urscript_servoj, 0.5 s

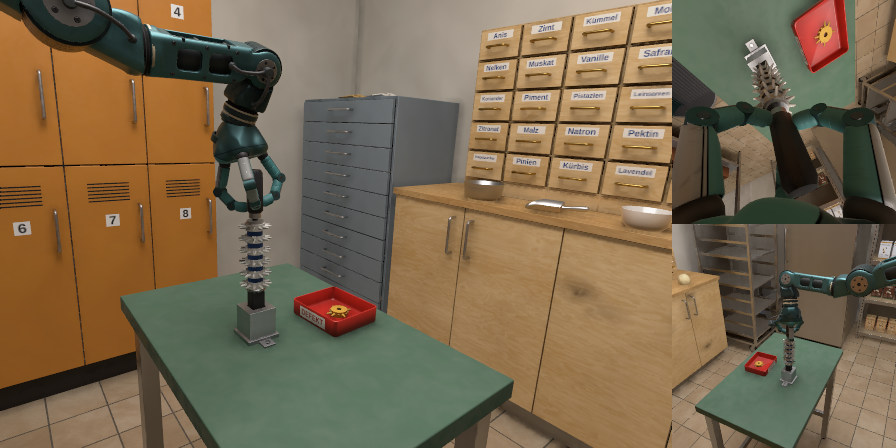R joints -2 55 35 19 -103 59, 641 14 244, 17 -25 -96, 55 -78 30, 24, tips 0 -24 136, 16 9 135, -16 9 135. Torso joints 811. Base. Camera 325 -635 391, 59 78 -23, 80 -60 4
servoj([-0.0273, 0.9620, 0.6138, 0.3357, -1.7939, 1.0288])
rq_move(214)
set_thumb([0.000, -0.024, 0.136])
set_index([0.016, 0.009, 0.135])
set_middle([-0.016, 0.009, 0.135])
set_torso([0.811])
set_base([0.000, 0.000, 0.0000])

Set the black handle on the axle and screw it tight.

servoj([-0.0264, 0.9170, 0.7085, 0.3194, -1.3878, 2.1818])
rq_move(240)
set_thumb([0.000, -0.013, 0.130])
set_index([0.006, 0.003, 0.129])
set_middle([-0.006, 0.003, 0.128])
set_base([0.000, 0.000, -0.0002])
